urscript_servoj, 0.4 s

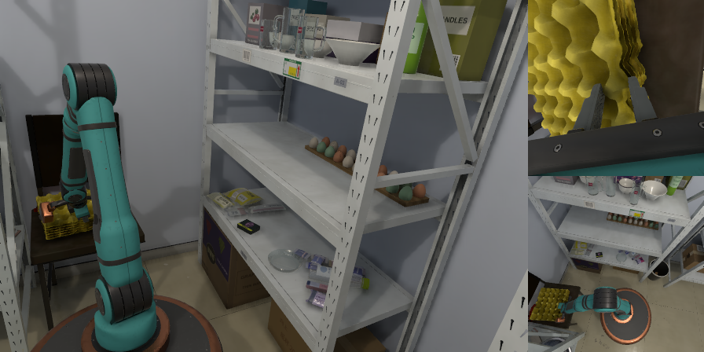R joints -27 13 136 -84 14 -3, 629 233 577, 54 1 -84, -79 -35 -51, 32. Base. Camera -827 -140 1410, 89 -24 -39, -22 -97 10
servoj([-0.4775, 0.2195, 2.3680, -1.4635, 0.2465, -0.0573])
rq_move(180)
set_base([0.000, 0.000, 0.0000])

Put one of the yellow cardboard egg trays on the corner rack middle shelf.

servoj([-0.4774, 0.1451, 2.3414, -1.0987, 0.2761, -0.4335])
rq_move(186)
